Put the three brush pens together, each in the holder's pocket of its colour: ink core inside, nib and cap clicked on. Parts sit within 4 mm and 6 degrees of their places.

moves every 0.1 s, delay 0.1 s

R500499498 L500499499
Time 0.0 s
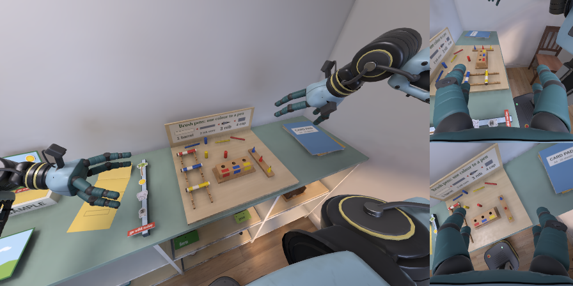C543 R561561355486583555598519495112t519434631i519566631m481566631r481434631e608533262 L433582308592532521524496403112t519566631i519434631m481434631r481566631e392595227

L500495499
L500489498
L500475498
L500460498
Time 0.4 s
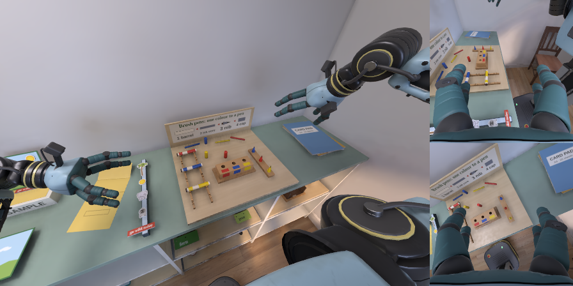C543 R561561355486583555598519495112t519434631i519566631m481566631r481434631e608533262 L433580308592532521524496403112t519566631i519434631m481434631r481566631e392595227

L500444499
L500434499
L500427499
L500424498
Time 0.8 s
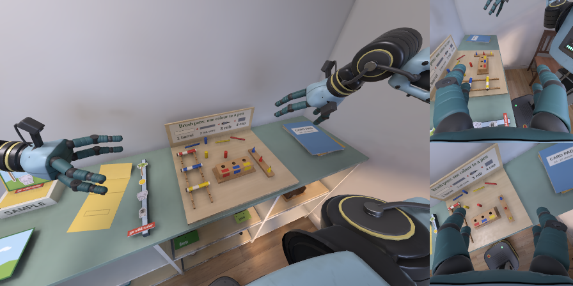C543 R561561355486583555598519495112t519434631i519566631m481566631r481434631e608533262 L433563308592533521524496403112t519566631i519434631m481434631r481566631e390589232

L500424498
L500426497
L500434498
L500443498
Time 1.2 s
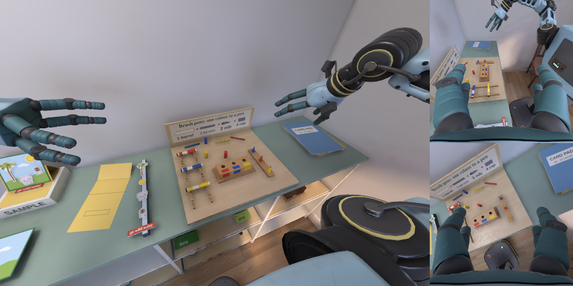C543 R561561355486583555598519495112t519434631i519566631m481566631r481434631e608533262 L433540308592533521523496403112t519566631i519434631m481434631r481566631e389576240

L501456498
L500468498
L500479498
hold
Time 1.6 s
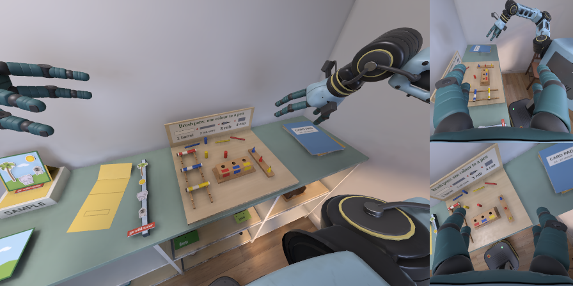C543 R561561355486583555598519495112t519434631i519566631m481566631r481434631e608533262 L433526308592533521523496403112t519566631i519434631m481434631r481566631e389565245

hold
hold
L500499498
L500499498
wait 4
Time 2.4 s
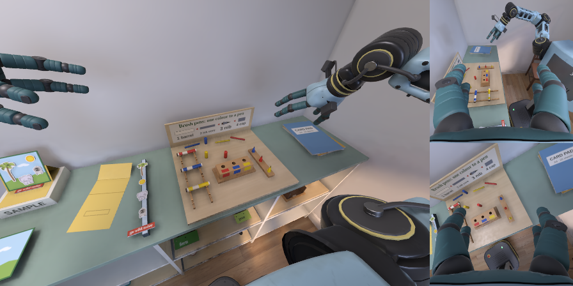C543 R561561355486583555598519495112t519434631i519566631m481566631r481434631e608533262 L433524308592532521524496403112t519566631i519434631m481434631r481566631e389563245

L499499497
hold
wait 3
B502496497
B506486490
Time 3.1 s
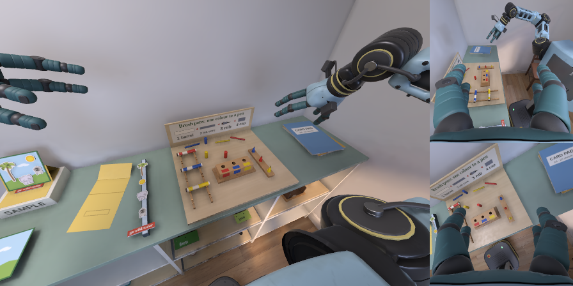C543 R561561355486583555598519495112t519434631i519566631m481566631r481434631e608533262 L433524307592532521524496403112t519566631i519434631m481434631r481566631e389563245

B511471479
B515458470
B518449464
B520445461
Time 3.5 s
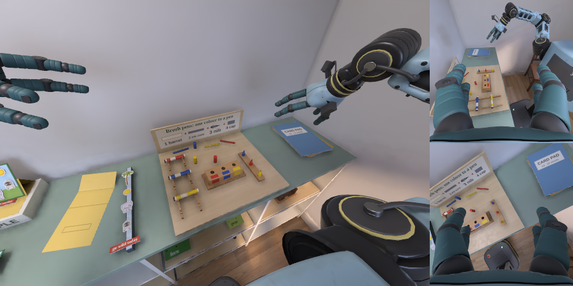C541 R570557356488582555598519492112t519434631i519566631m481566631r481434631e614529262 L441521312593532519521496402112t519566631i519434631m481434631r481566631e395560248

B520446462
B518452466
B514462473
B509475482
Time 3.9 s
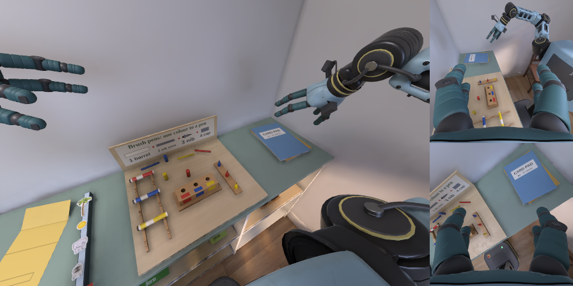C542 R567559354487583555598520494112t519434631i519566631m481566631r481434631e611531258 L439522308592533520522495403112t519566631i519434631m481434631r481566631e392562243

hold
hold
hold
hold
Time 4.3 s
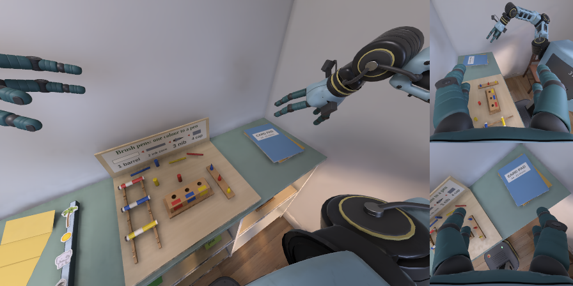C542 R560562354487582555598519494112t519434631i519566631m481566631r481434631e607535260 L432526307592532520523496403112t519566631i519434631m481434631r481566631e388566246

hold
hold
hold
hold
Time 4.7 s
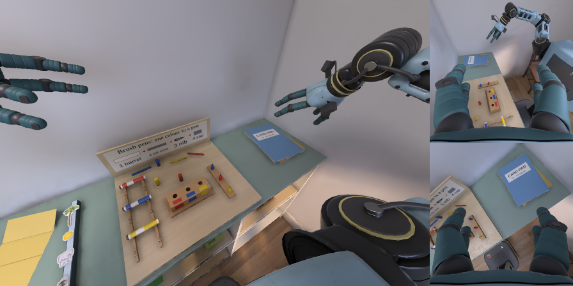C542 R567560353487583555598520495112t519434631i519566631m481566631r481434631e614532259 L439523306592532520523496403112t519566631i519434631m481434631r481566631e395562244

R498498497
hold
hold
hold
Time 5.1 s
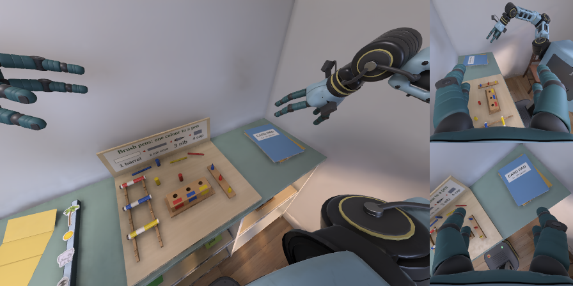C541 R566559354487583555598519494112t519434631i519566631m481566631r481434631e613532261 L438523308593532520522496403112t519566631i519434631m481434631r481566631e393562247

hold
hold
R500501498 L499502498
R500506498e500507501 L499507498e500507500
R500514499e500515501 L500515498e500515500
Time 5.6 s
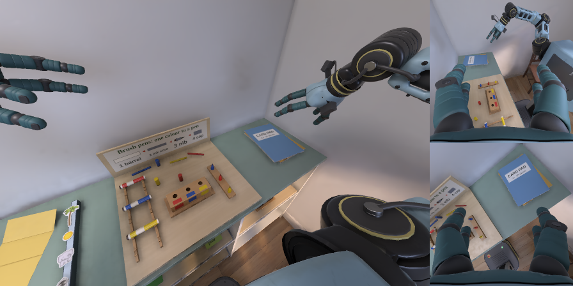C541 R566559354487583555598519494112t519434631i519566631m481566631r481434631e613532260 L438523308593532520522496403112t519566631i519434631m481434631r481566631e393562247

R500523499e500523501 L500523498e500524500
R499531499e500527500 L500531499e500530499
R499533498e500529500 L500533499e500532499
R500531498e500529500 L500532498e500531499
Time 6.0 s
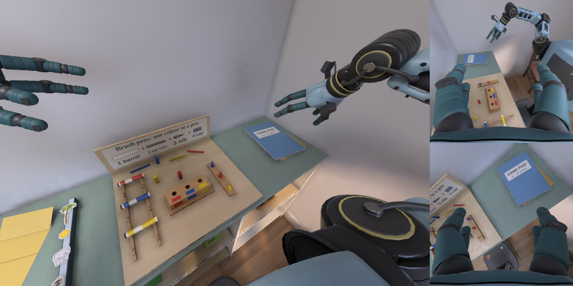C542 R567561353487583555598519494112t519434631i519566631m481566631r481434631e613533260 L438525307592532520523496403112t519566631i519434631m481434631r481566631e394564245

R500529498e500528500 L500529498e500529500
R500528498e500528501 L500528498e500528500
R500527498e500528501 L500527498e500528501
R500528499e500529501 L500528498e500528501
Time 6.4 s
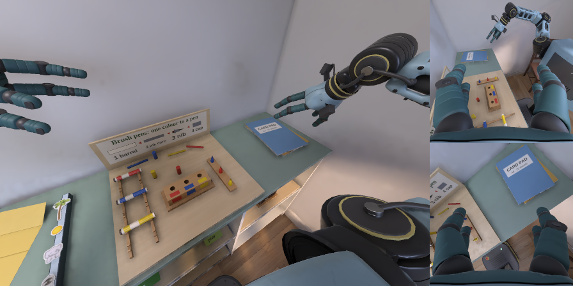C541 R563561351487583555598519495112t519434631i519566631m481566631r481434631e611532257 L435525304592532521523496403112t519566631i519434631m481434631r481566631e391564241

R500529499e500530501 L500529498e500530501
R500530499e500530501 L500530498e500531501
R500529498e500530501 L499529499e500530501
R500524498e500529502 L499525499e501526502
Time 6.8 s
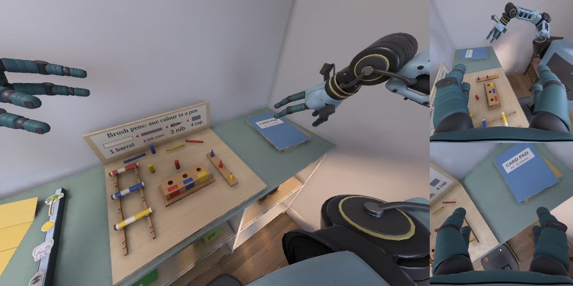C542 R566560350487583555598519494112t519434631i519566631m481566631r481434631e613531256 L439523303592532520523496403112t519566631i519434631m481434631r481566631e394563241

R500517498e500525503 L499518499e501520502
L500510498
hold
hold
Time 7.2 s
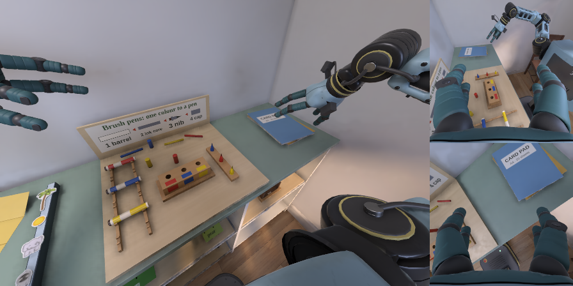C542 R568559351487583555598519494112t519434631i519566631m481566631r481434631e615532258 L440523305592532520523496403112t519566631i519434631m481434631r481566631e396562243

hold
hold
R499500499 L502495498499499502500t500497500i500504500m500504500r500496500
L505492496498498506500t500488500i500512500m500512500r500488500
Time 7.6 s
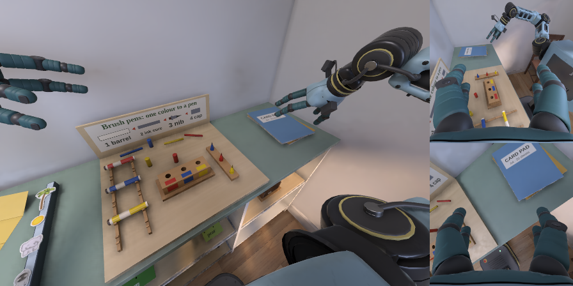C542 R568559351487583555598519494112t519434631i519566631m481566631r481434631e615531258 L440522304592532520523496403112t519566631i519434631m481434631r481566631e396561243

L509492494495494515500t500488500i500512500m500512500r500488500
L512497493492490525500t500489500i500511500m500511500r500489500
L513506494489485533500t500489500i500511500m500511500r500489500
L514514495488483537500t500489500i500511500m500511500r500489500e497455492
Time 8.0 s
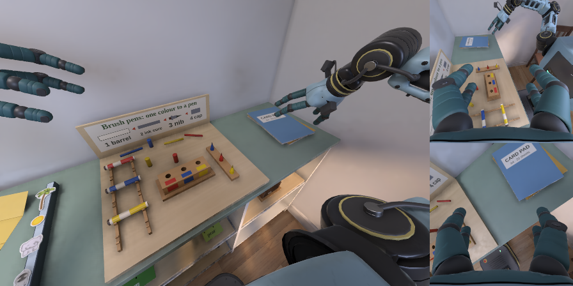C542 R568559351487583555598519494112t519434631i519566631m481566631r481434631e615531258 L442521304587544523528494404091t519554631i519446631m481446631r481554631e396556243

L513521496490483534500t500489500i500511500m500511500r500489500e496461489
L511524496492485529500t500489500i500511500m500511500r500489500e495467486
L508523496495489520500t500489500i500511500m500511500r500489500e496480489
L505519496497493512500t500489500i500511500m500511500r500489500
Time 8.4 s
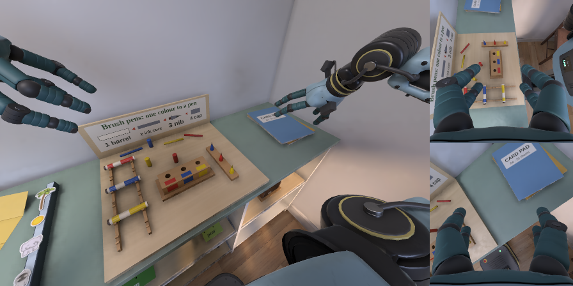C542 R568559351487583555598519494112t519434631i519566631m481566631r481434631e615531258 L446528303557577529548498412063t519538631i519460631m481460631r481540631e394543241

L503513497498497506500t500495500i500511500m500511500r500489500
L502507498t500495500i500505500m500505500r500495500
L501503498t500499499i500501499m500501499r500499499
Lt500488497i500514496m500514496r500486496
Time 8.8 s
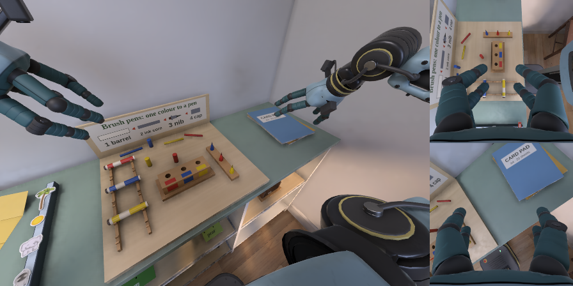C542 R568559352487583555598519494112t519434631i519566631m481566631r481434631e615531258 L447532302549582529551500414045t519531631i519469632m481469632r481531632e394541239

Lt500499500i500502500m500502500r500498500
Lt500490498i500516496m500516496r500484496
Lt500504501i500496501m500496501r500504501
hold
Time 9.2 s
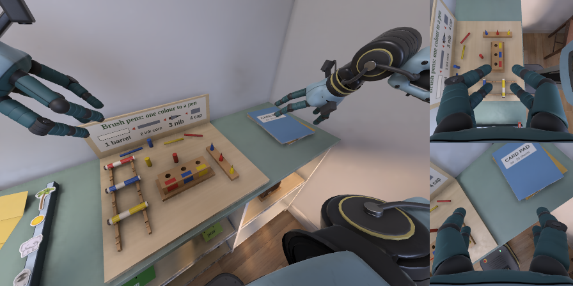C542 R568559352487583555598519494112t519434631i519566631m481566631r481434631e615531258 L448532302549582529551500414027t519523630i519479629m481479629r481521629e394541239

hold
Li500496501m500496501r500504501
R499500500500499500500
R495500503500496500500
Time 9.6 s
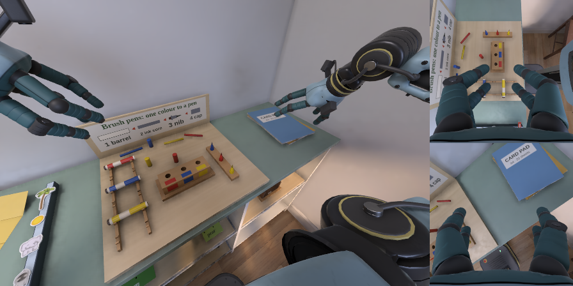C542 R568559352487583555598519494112t519434631i519566631m481566631r481434631e615531258 L448532302549582529551500414038t519528631i519473631m481473631r481527631e394541239

R490502508500492500500
R482503514501487500500e504512526
R474505519501482501500e504518536
R465507524502477501500e502524547
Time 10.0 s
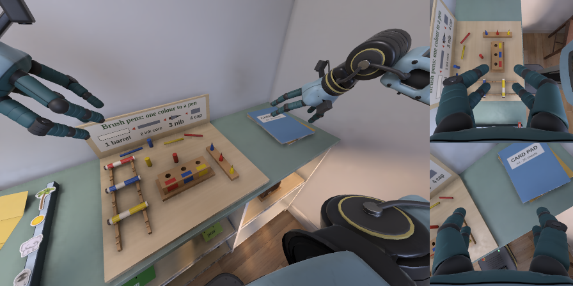C542 R564559355482583553598519503112t519434631i519566631m481566631r481434631e615532262 L448532302549582529551500414039t519528631i519472631m481472631r481528631e394541239

R456509528502472501500e498526555
R445511530503467500500e492531564
R434513530505463500500e484531569
R422515528506460500500e474534574
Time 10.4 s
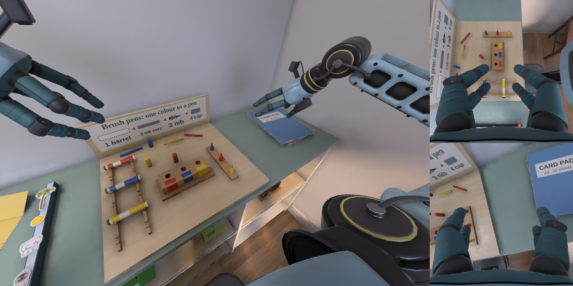C542 R553562362468582548594520528112t519434631i519566631m481566631r481434631e615540278 L448532302549582529551500414039t519528631i519472631m481472631r481528631e394541239

R411516524507457500500e463535576
R400516518508455500500e452536577
R391516510510454500500e440534573
R384515499511453500500e432529565
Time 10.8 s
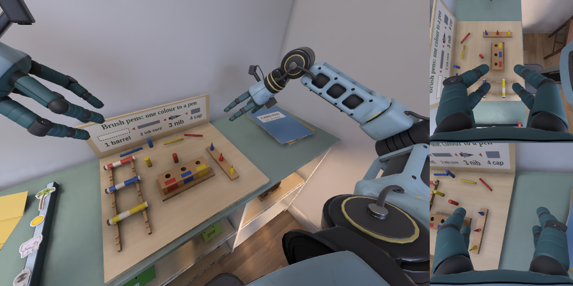C542 R527567370450580534572517567112t519434631i519566631m481566631r481434631e605551302 L448532302549582529551500414039t519528631i519472631m481472631r481528631e394541239

R380514488513452500500
R379512476514452500500
R382511465514453501500
R387509456514456501500
